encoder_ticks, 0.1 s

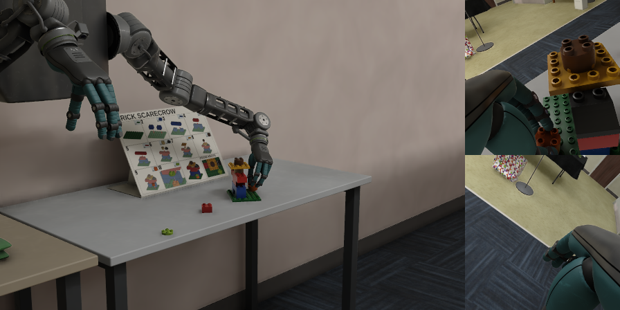R joints 44 47 -22 113 46 -96 31, 563 -298 1137, 0 0 -100, 100 0 0, 96, tips 15 -12 123, 21 106 124, 4 106 125, -13 107 122. L joints -33 52 39 42 107 -87 -95, 130 703 780, -10 -30 -95, -91 42 -4, 21, tips 15 -28 124, 24 -62 125, 6 -66 125, -10 -43 56. Torso joints 403. Base. Camera 1422 -965 1308, -62 75 -20, 77 64 0
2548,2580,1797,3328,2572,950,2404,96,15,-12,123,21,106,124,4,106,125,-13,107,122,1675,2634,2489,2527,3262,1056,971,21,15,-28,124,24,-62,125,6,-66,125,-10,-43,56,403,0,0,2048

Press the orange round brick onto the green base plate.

2548,2581,1797,3329,2573,950,2404,96,15,-12,123,21,106,124,4,106,125,-13,107,122,1758,2659,2444,2406,3265,1004,949,6,15,-43,120,23,-56,123,6,-56,121,-10,-43,55,403,0,0,2048
